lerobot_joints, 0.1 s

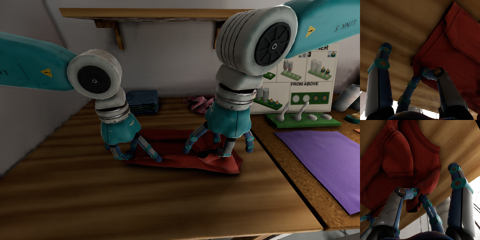R joints 71 45 -88 122 -110 75 104, 326 -143 849, -1 1 -100, -98 18 1, 0, tips 0 -9 121, 75 0 122, 0 4 119, -75 0 122. L joints 70 29 -86 96 -109 74 57, 395 75 803, 0 0 -100, 90 -45 0, 0, tips 0 7 121, 75 0 122, 0 -6 120, -83 0 119. Torso joints 470. Base. Head -11 37. Camera 162 -17 1077, 78 -16 -61, -20 -98 0
{"right_j1.pos": 70.8, "right_j2.pos": 45.4, "right_j3.pos": -87.8, "right_j4.pos": 122.0, "right_j5.pos": -109.7, "right_j6.pos": 75.4, "right_j7.pos": 103.7, "right_grip.pos": 0, "right_thumb_x.pos": 0.0, "right_thumb_y.pos": -8.8, "right_thumb_z.pos": 121.4, "right_index_x.pos": 75.2, "right_index_y.pos": 0.0, "right_index_z.pos": 121.8, "right_middle_x.pos": 0.0, "right_middle_y.pos": 3.8, "right_middle_z.pos": 118.6, "right_ring_x.pos": -74.8, "right_ring_y.pos": 0.0, "right_ring_z.pos": 121.8, "left_j1.pos": 69.5, "left_j2.pos": 29.1, "left_j3.pos": -86.2, "left_j4.pos": 95.9, "left_j5.pos": -109.0, "left_j6.pos": 74.1, "left_j7.pos": 56.6, "left_grip.pos": 0, "left_thumb_x.pos": 0.0, "left_thumb_y.pos": 7.5, "left_thumb_z.pos": 121.2, "left_index_x.pos": 75.3, "left_index_y.pos": 0.0, "left_index_z.pos": 122.0, "left_middle_x.pos": 0.0, "left_middle_y.pos": -5.8, "left_middle_z.pos": 120.3, "left_ring_x.pos": -82.6, "left_ring_y.pos": 0.0, "left_ring_z.pos": 119.1, "t1.pos": 470.4, "forward.pos": 0.0, "left.pos": 0.0, "turn_left.pos": 0.0, "pan.pos": -11.4, "tilt.pos": 37.2}

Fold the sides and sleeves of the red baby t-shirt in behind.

{"right_j1.pos": 70.9, "right_j2.pos": 45.7, "right_j3.pos": -87.2, "right_j4.pos": 120.4, "right_j5.pos": -108.7, "right_j6.pos": 75.2, "right_j7.pos": 103.1, "right_grip.pos": 0, "right_thumb_x.pos": 0.0, "right_thumb_y.pos": 6.8, "right_thumb_z.pos": 111.6, "right_index_x.pos": 75.3, "right_index_y.pos": 0.0, "right_index_z.pos": 121.7, "right_middle_x.pos": 0.0, "right_middle_y.pos": -15.1, "right_middle_z.pos": 104.6, "right_ring_x.pos": -74.9, "right_ring_y.pos": 0.0, "right_ring_z.pos": 121.7, "left_j1.pos": 69.4, "left_j2.pos": 28.8, "left_j3.pos": -85.7, "left_j4.pos": 95.2, "left_j5.pos": -108.9, "left_j6.pos": 74.3, "left_j7.pos": 58.6, "left_grip.pos": 0, "left_thumb_x.pos": 0.0, "left_thumb_y.pos": 2.7, "left_thumb_z.pos": 118.7, "left_index_x.pos": 75.2, "left_index_y.pos": 0.0, "left_index_z.pos": 121.8, "left_middle_x.pos": 0.0, "left_middle_y.pos": 1.8, "left_middle_z.pos": 116.0, "left_ring_x.pos": -84.9, "left_ring_y.pos": 0.0, "left_ring_z.pos": 117.7, "t1.pos": 470.4, "forward.pos": 0.0, "left.pos": 0.0, "turn_left.pos": 0.0, "pan.pos": -11.5, "tilt.pos": 37.2}
